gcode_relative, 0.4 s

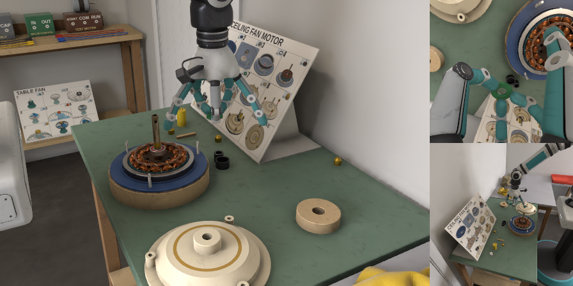R 530 61 170, 2 1 -100, 38 93 1, 26, tips 0 -21 132, 94 -30 143, 13 17 132, -12 17 132, -94 -31 143. Base. Camera 197 -640 511, 38 80 -46, 90 -43 -1

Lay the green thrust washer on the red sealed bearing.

G91 G1 X-81.9 Y51.6 Z14.5 A-0.2 B-0.1 C2.2 S11.7
